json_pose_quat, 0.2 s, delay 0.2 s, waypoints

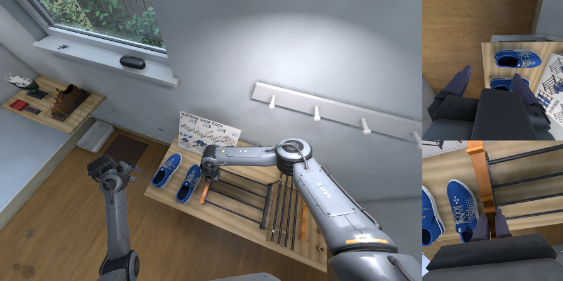R 394 -23 970, 0 0 -100, -46 -89 0, 17. L 419 380 1069, 0 0 -100, 78 -62 0, 94. Base. Camera 222 -7 1791, 45 -5 -89, -12 -99 0
{"right": {"position": [0.394, -0.023, 0.970], "rotation": [0.000, 0.972, -0.236, 0.000], "gripper": 0.017}, "left": {"position": [0.419, 0.380, 1.069], "rotation": [0.000, -0.900, -0.436, -0.001], "gripper": 0.094}, "base": [0.000, 0.000, 0.000]}

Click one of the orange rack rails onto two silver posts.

{"right": {"position": [0.395, -0.024, 0.973], "rotation": [0.000, 0.972, -0.233, -0.001], "gripper": 0.034}, "left": {"position": [0.419, 0.379, 1.070]}}
